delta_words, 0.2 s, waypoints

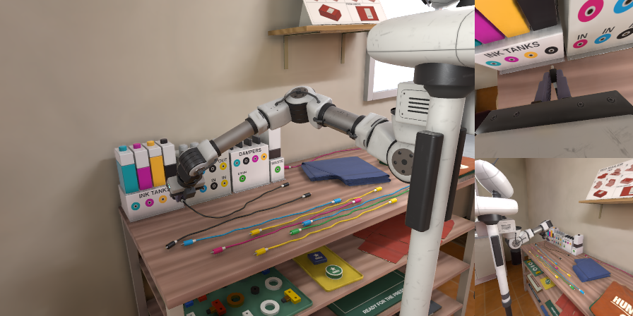R -217 463 1040, -33 74 58, 87 -1 50, 13. Base. Camera 532, -2 31 95, 100 6 0

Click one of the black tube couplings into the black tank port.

R left 7 down 9 away 16 cw 1 close 13 B500500500
